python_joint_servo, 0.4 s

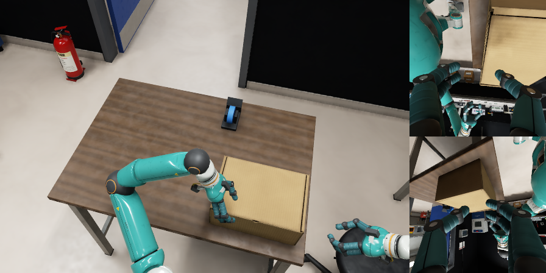R joints 148 121 -65 118 -34 82 68, 367 -253 224, 27 69 -67, -93 37 1, 30, tips 0 -24 146, 12 23 147, -12 23 146. L joints 141 74 -48 110 -45 92 86, 369 70 213, -6 -49 -87, 100 -1 -6, 63, tips 0 41 145, 12 -39 147, -12 -39 147. Torso joints 251. Base. Camera -82 41 1184, 58 15 -80, 27 -96 1
right.servo_j([2.580, 2.113, -1.135, 2.057, -0.586, 1.434, 1.190])
right.gripper.move(0.030)
right.move_thumb(0.000, -0.024, 0.146)
right.move_index(0.012, 0.023, 0.147)
right.move_middle(-0.012, 0.023, 0.146)
left.servo_j([2.455, 1.284, -0.845, 1.925, -0.782, 1.601, 1.508])
left.gripper.move(0.063)
left.move_thumb(0.000, 0.041, 0.145)
left.move_index(0.012, -0.039, 0.147)
left.move_middle(-0.012, -0.039, 0.147)
torso.move(0.251)
base.move(0.000, 0.000, 0.000)

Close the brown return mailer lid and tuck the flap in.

right.servo_j([2.585, 2.096, -1.117, 2.007, -0.578, 1.488, 1.186])
right.gripper.move(0.047)
right.move_thumb(0.000, -0.036, 0.146)
right.move_index(0.012, 0.034, 0.147)
right.move_middle(-0.012, 0.035, 0.146)
left.servo_j([2.445, 1.377, -0.830, 1.917, -0.737, 1.629, 1.452])
left.gripper.move(0.076)
left.move_thumb(0.000, 0.049, 0.145)
left.move_index(0.012, -0.047, 0.147)
left.move_middle(-0.012, -0.047, 0.147)
